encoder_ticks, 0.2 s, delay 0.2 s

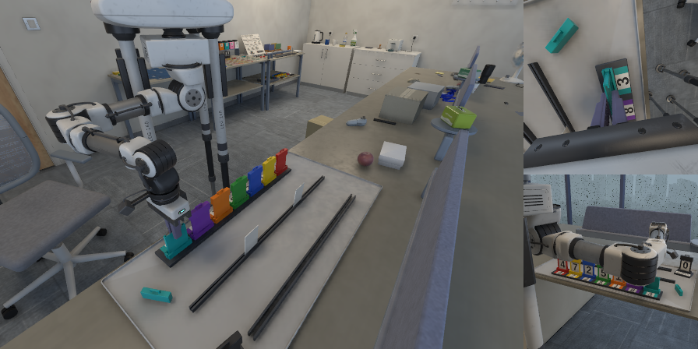R joints 78 87 -89 114 88 -92 -79, 662 -163 84, 0 0 -100, -91 -42 0, 7. Torso joints 581. Base. Camera 1147 -172 567, -73 39 -56, 46 89 2
2935,3041,1037,3342,3048,1000,1147,7,581,0,0,2048

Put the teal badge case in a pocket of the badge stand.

2936,3039,1036,3341,3049,1002,1145,28,580,0,0,2048
